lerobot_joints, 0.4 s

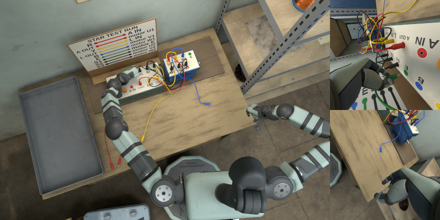R joints 120 64 50 127 56 5 -62, 383 -255 971, -28 -16 -94, 80 50 -33, 17, tips 13 18 105, 13 60 106, 5 36 62, -8 34 55. L joints 99 37 17 53 -34 -21 -114, 687 346 966, 70 13 -70, -19 98 -1, 2, tips 14 -29 105, 13 -49 106, 6 -38 53, -9 -36 47. Torso joints 813. Base. Camera 135 201 2268, 24 -1 -97, -6 -100 0
{"right_j1.pos": 119.9, "right_j2.pos": 63.6, "right_j3.pos": 50.4, "right_j4.pos": 127.4, "right_j5.pos": 56.3, "right_j6.pos": 5.3, "right_j7.pos": -62.0, "right_grip.pos": 21, "right_thumb_x.pos": 12.7, "right_thumb_y.pos": 18.4, "right_thumb_z.pos": 104.6, "right_index_x.pos": 12.8, "right_index_y.pos": 60.1, "right_index_z.pos": 105.6, "right_middle_x.pos": 4.6, "right_middle_y.pos": 36.4, "right_middle_z.pos": 62.4, "right_ring_x.pos": -8.4, "right_ring_y.pos": 33.7, "right_ring_z.pos": 55.4, "left_j1.pos": 98.7, "left_j2.pos": 36.9, "left_j3.pos": 16.9, "left_j4.pos": 53.4, "left_j5.pos": -33.6, "left_j6.pos": -20.9, "left_j7.pos": -113.9, "left_grip.pos": 2, "left_thumb_x.pos": 13.9, "left_thumb_y.pos": -29.1, "left_thumb_z.pos": 104.8, "left_index_x.pos": 13.5, "left_index_y.pos": -49.3, "left_index_z.pos": 105.9, "left_middle_x.pos": 5.5, "left_middle_y.pos": -37.9, "left_middle_z.pos": 52.7, "left_ring_x.pos": -8.7, "left_ring_y.pos": -36.3, "left_ring_z.pos": 46.8, "t1.pos": 813.3, "forward.pos": 0.0, "left.pos": 0.0, "turn_left.pos": 0.0}

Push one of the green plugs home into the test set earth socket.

{"right_j1.pos": 119.9, "right_j2.pos": 63.6, "right_j3.pos": 50.4, "right_j4.pos": 127.4, "right_j5.pos": 56.3, "right_j6.pos": 5.3, "right_j7.pos": -62.0, "right_grip.pos": 21, "right_thumb_x.pos": 12.6, "right_thumb_y.pos": 18.6, "right_thumb_z.pos": 104.6, "right_index_x.pos": 12.7, "right_index_y.pos": 59.9, "right_index_z.pos": 105.6, "right_middle_x.pos": 4.5, "right_middle_y.pos": 36.5, "right_middle_z.pos": 62.6, "right_ring_x.pos": -8.4, "right_ring_y.pos": 33.4, "right_ring_z.pos": 55.9, "left_j1.pos": 97.6, "left_j2.pos": 37.1, "left_j3.pos": 17.0, "left_j4.pos": 53.1, "left_j5.pos": -34.2, "left_j6.pos": -20.6, "left_j7.pos": -114.2, "left_grip.pos": 0, "left_thumb_x.pos": 14.2, "left_thumb_y.pos": -39.9, "left_thumb_z.pos": 101.6, "left_index_x.pos": 15.1, "left_index_y.pos": -38.2, "left_index_z.pos": 102.9, "left_middle_x.pos": 5.5, "left_middle_y.pos": -37.9, "left_middle_z.pos": 52.7, "left_ring_x.pos": -9.0, "left_ring_y.pos": -35.5, "left_ring_z.pos": 46.7, "t1.pos": 813.3, "forward.pos": 0.0, "left.pos": 0.1, "turn_left.pos": 0.0}
